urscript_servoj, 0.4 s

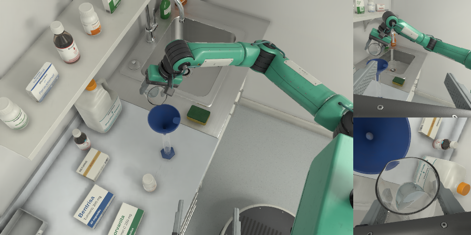R joints 82 32 -57 89 -110 93 -75, 719 -154 356, 40 22 -89, 73 52 45, 70. L joints 52 45 7 135 -70 74 6, 385 185 556, 30 -94 -16, -96 -29 -3, 110. Torso joints 754. Camera 373 338 1241, 22 -43 -87, -90 -43 -2
servoj([1.4238, 0.5612, -0.9970, 1.5564, -1.9121, 1.6208, -1.3049]) # right
rq_move(93) # right
servoj([0.9014, 0.7795, 0.1153, 2.3611, -1.2189, 1.2953, 0.1059]) # left
rq_move(0) # left
set_torso([0.754])

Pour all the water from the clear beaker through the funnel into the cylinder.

servoj([1.4494, 0.5783, -1.0804, 1.7259, -2.1045, 1.6186, -1.2375]) # right
rq_move(109) # right
